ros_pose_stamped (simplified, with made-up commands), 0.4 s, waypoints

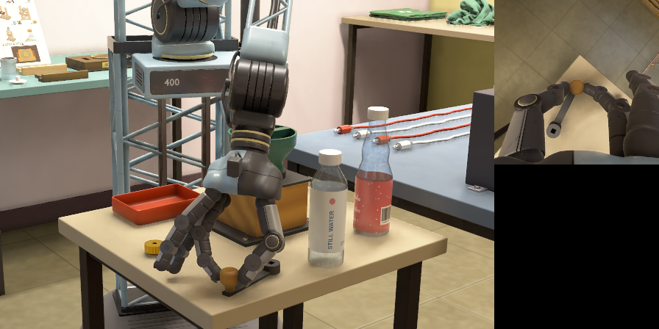R 958 -128 849, 37 -25 -89, -52 -85 3, 20, tips 0 -22 175, 30 96 176, 0 20 178, -30 96 176. Camera 2004 -420 1318, -92 28 -27, 28 96 1
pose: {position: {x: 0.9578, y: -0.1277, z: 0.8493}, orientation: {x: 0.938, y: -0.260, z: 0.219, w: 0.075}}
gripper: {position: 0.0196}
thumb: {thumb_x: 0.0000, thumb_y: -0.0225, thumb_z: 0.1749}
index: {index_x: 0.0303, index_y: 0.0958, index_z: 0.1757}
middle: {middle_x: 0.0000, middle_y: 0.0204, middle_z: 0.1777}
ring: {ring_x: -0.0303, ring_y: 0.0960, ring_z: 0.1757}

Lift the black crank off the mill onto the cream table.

pose: {position: {x: 0.9574, y: -0.1267, z: 0.8481}, orientation: {x: 0.938, y: -0.260, z: 0.217, w: 0.071}}
gripper: {position: 0.0221}
thumb: {thumb_x: 0.0000, thumb_y: -0.0235, thumb_z: 0.1749}
index: {index_x: 0.0303, index_y: 0.0955, index_z: 0.1758}
middle: {middle_x: 0.0000, middle_y: 0.0219, middle_z: 0.1780}
ring: {ring_x: -0.0303, ring_y: 0.0957, ring_z: 0.1759}
